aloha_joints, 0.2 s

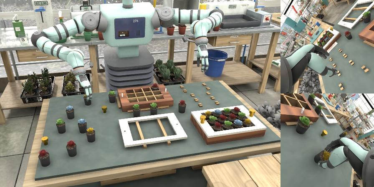R joints 35 78 -40 120 68 -62 58, 472 -291 57, 0 0 -100, 97 26 0, 39, tips 13 13 104, 18 64 105, 4 65 105. L joints 60 85 -48 120 85 -78 78, 501 299 173, 0 0 -100, -100 0 0, 50, tips 13 -8 105, 18 -71 106, 3 -70 105. Torso joints 237. Base. Camera 1616 -262 699, -85 18 -49, 21 98 0
[1.044, 1.490, -0.839, 2.101, 1.488, -1.368, 1.366, 0.62, 0.013, -0.008, 0.105, 0.018, -0.071, 0.106, 0.003, -0.070, 0.105, 0.611, 1.359, -0.694, 2.094, 1.190, -1.084, 1.020, 0.49, 0.013, 0.013, 0.104, 0.018, 0.064, 0.105, 0.004, 0.065, 0.105, 0.237, 0.000, 0.000, 0.000]

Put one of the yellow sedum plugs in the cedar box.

[1.044, 1.490, -0.839, 2.101, 1.488, -1.368, 1.366, 0.62, 0.013, -0.008, 0.105, 0.018, -0.071, 0.106, 0.003, -0.070, 0.105, 0.607, 1.354, -0.696, 2.089, 1.184, -1.080, 1.018, 0.39, 0.013, 0.017, 0.104, 0.018, 0.059, 0.105, 0.004, 0.060, 0.105, 0.237, 0.000, 0.000, 0.000]
